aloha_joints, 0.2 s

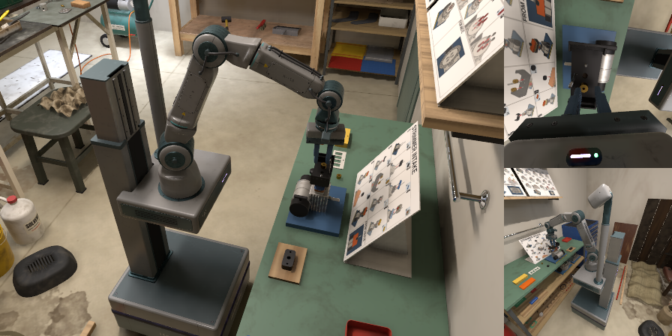R joints -21 17 -17 99 6 66 -99, 531 64 195, 0 1 -100, -98 -21 0, 25. Torso joints 384. Base. Camera 621 -967 987, -23 74 -63, 96 30 0
[-0.368, 0.289, -0.291, 1.721, 0.098, 1.147, -1.736, 0.23, 0.384, 0.000, 0.000, 0.000]

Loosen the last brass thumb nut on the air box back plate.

[-0.470, 0.301, -0.418, 1.721, 0.141, 1.151, -1.249, 0.23, 0.385, 0.000, 0.000, 0.000]
